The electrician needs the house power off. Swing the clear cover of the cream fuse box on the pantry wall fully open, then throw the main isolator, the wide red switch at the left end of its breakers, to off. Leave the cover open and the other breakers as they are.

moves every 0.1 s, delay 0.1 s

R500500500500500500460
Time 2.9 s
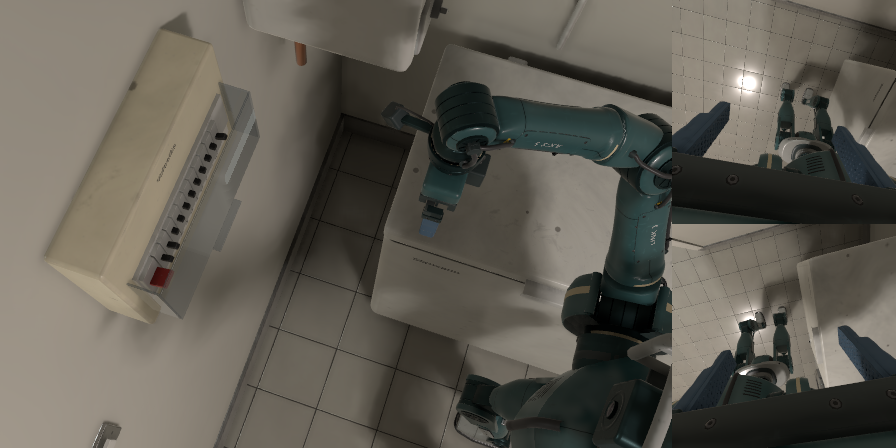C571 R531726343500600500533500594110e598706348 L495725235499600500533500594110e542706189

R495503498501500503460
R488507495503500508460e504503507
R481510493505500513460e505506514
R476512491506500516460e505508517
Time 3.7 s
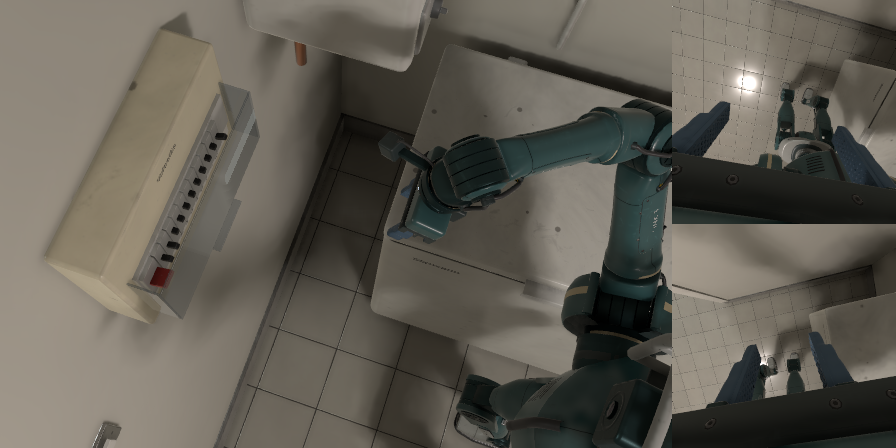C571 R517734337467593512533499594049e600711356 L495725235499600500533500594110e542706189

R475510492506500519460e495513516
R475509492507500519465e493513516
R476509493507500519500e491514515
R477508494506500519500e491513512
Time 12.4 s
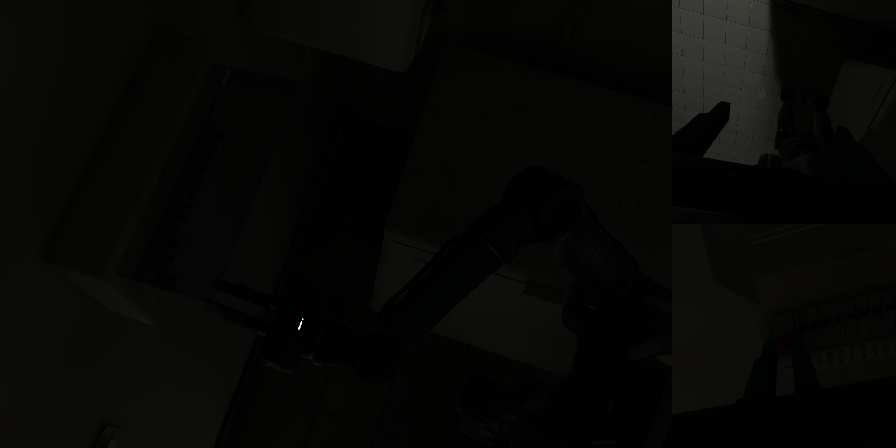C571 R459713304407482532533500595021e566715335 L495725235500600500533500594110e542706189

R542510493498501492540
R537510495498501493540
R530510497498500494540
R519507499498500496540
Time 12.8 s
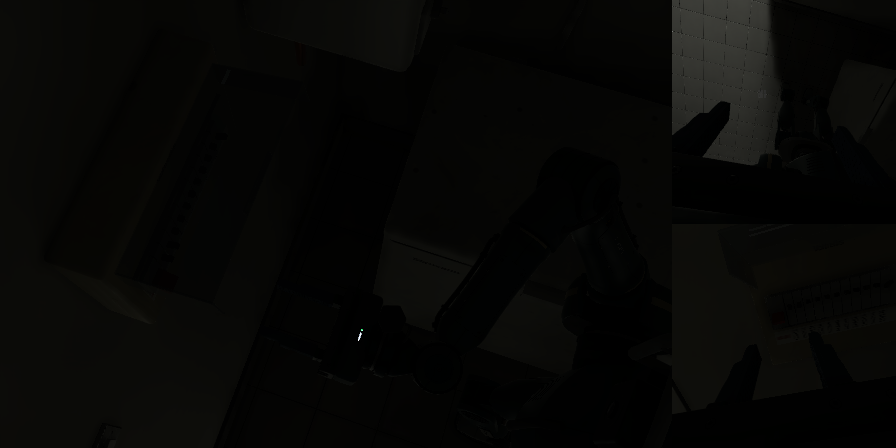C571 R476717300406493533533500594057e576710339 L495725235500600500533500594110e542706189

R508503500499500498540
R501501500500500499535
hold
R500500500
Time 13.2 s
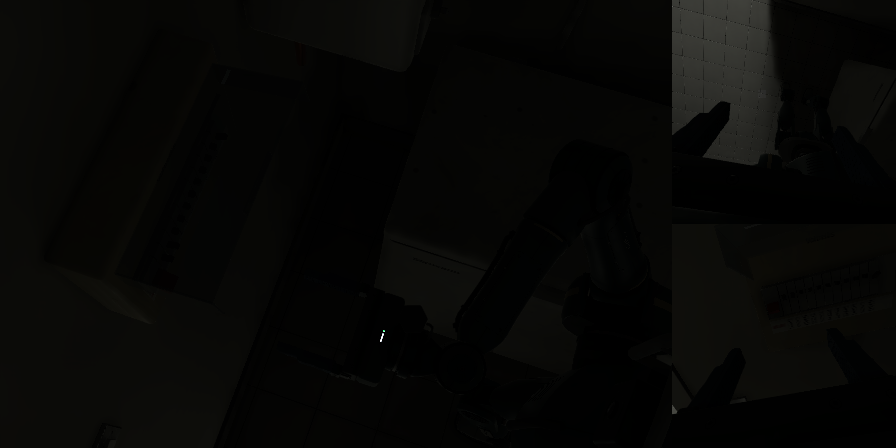C571 R482719300406497533533500595093e579710341 L495725235500600500533500594110e542706189

hold
hold
hold
hold
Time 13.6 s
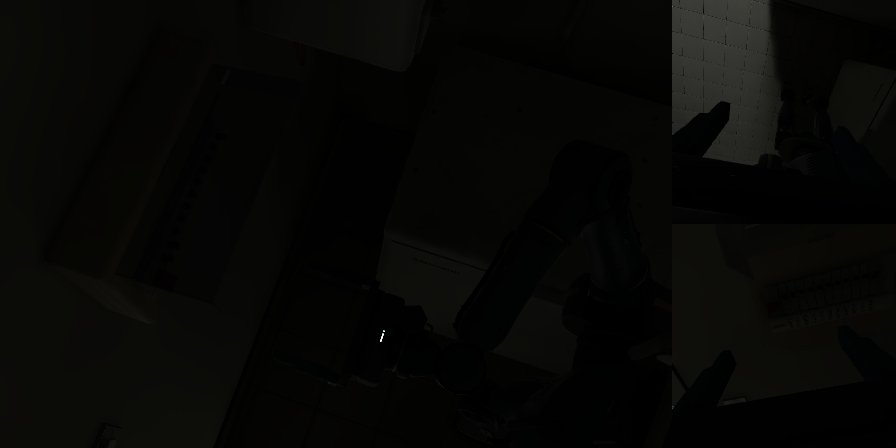C571 R482719300406497533533500595110e579710341 L495725235499600500533500594110e542706189

hold
hold
hold
hold
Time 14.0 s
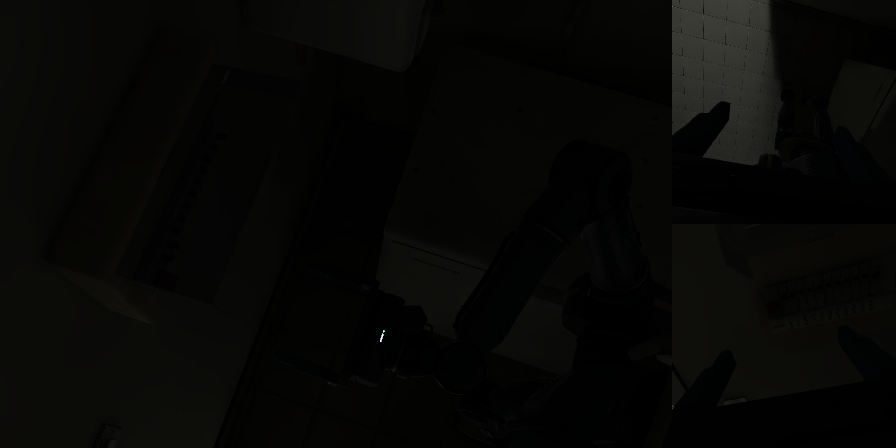C571 R482719300406497533533500595110e579710341 L495725235499600500533500594110e542706189

hold
hold
hold
hold
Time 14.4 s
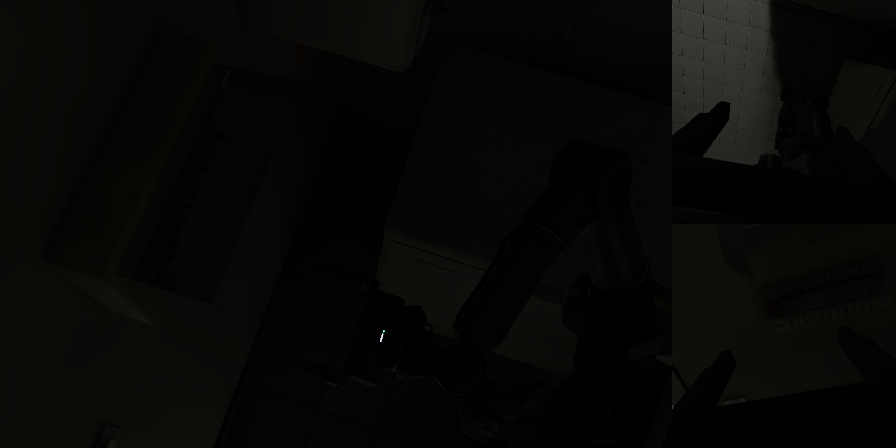C571 R482719300406497533533500595110e579710341 L495725235499600500533500594110e542706189

done
